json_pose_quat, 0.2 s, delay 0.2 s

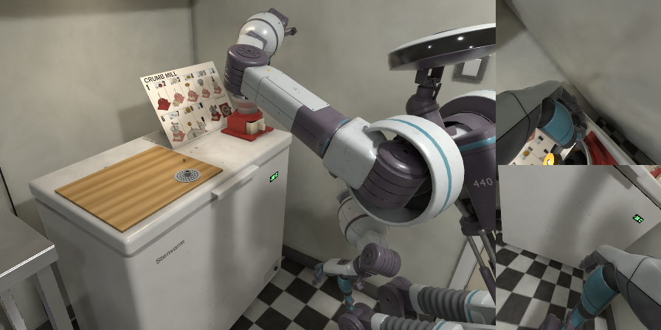R 250 131 521, 0 0 -100, 100 8 0, 119, tips 21 -14 152, 30 130 154, 6 130 155. L 954 -71 1086, 1 0 -100, -100 0 -1, 13, tips 22 -40 152, 34 -72 154, 9 -75 154. Base. Camera -236 824 1428, 72 -51 -47, -57 -82 1
{"right": {"position": [0.250, 0.131, 0.521], "rotation": [0.001, 0.676, 0.737, 0.002], "gripper": 0.119, "thumb": [0.021, -0.014, 0.152], "index": [0.030, 0.130, 0.154], "middle": [0.006, 0.130, 0.155]}, "left": {"position": [0.954, -0.071, 1.086], "rotation": [0.002, -0.708, 0.706, -0.002], "gripper": 0.013, "thumb": [0.022, -0.040, 0.152], "index": [0.034, -0.072, 0.154], "middle": [0.009, -0.075, 0.154]}, "base": [0.000, 0.000, 0.000]}

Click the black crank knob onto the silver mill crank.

{"right": {"position": [0.249, 0.131, 0.521]}, "left": {"position": [0.951, -0.072, 1.081], "rotation": [0.003, -0.698, 0.716, -0.004], "gripper": 0.000, "thumb": [0.025, -0.066, 0.143], "index": [0.031, -0.059, 0.149], "middle": [0.008, -0.061, 0.148]}, "base": [0.000, 0.000, -0.001]}
